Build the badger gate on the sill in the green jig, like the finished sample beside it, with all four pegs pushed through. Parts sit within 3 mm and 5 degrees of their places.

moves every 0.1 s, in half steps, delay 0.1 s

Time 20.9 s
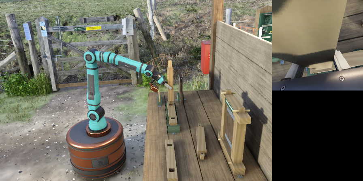C522 R557694719573568494493500400054

hold
R496502500
R496512500
R496518500
R498520500
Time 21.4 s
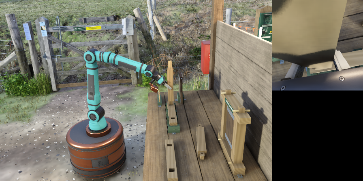C522 R557695719573568495493500400054

R496528500
R498536500
R498540500
R498538500
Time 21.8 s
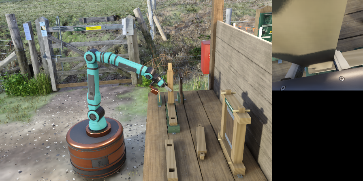C522 R557700719573568494493500400054

R496530500
R496520500
R496510500
hold
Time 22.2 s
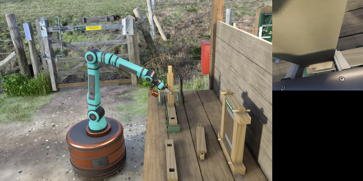C522 R557705719573568494493500400054

hold
hold
R498498500500500500514
hold
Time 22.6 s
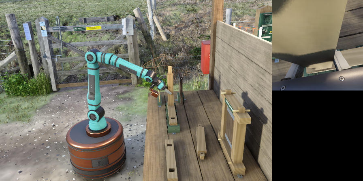C522 R557706719573568495493500400054

hold
hold
R490490501500500500508
R474476504
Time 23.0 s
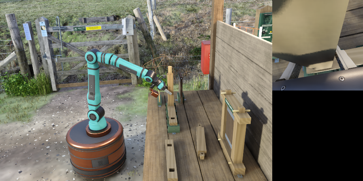C522 R557706719573568495493500400076

R454458505500500500511
R436442507
R432426503500496502500
R438404498496490504500
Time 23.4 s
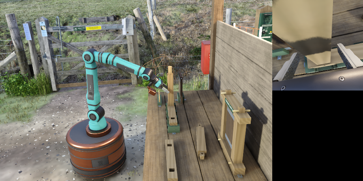C522 R551700719573568495493500400087

R455386491493482509497
R475370485489474513500
R494362484486466514496
R506358488486460516500
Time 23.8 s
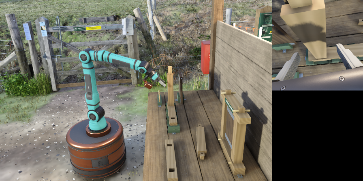C522 R544683718570571499503496400080

R516358493485454517493
R524358499482450518500
R533362506480444521493
R538364514475438525500
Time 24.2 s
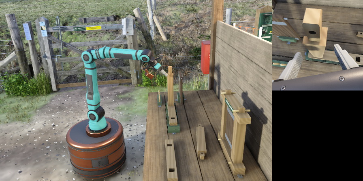C522 R547661717562578509528489405066

R539376517471430530495
R534394517468424534500
R527420513465420538500
R520444510463416540500
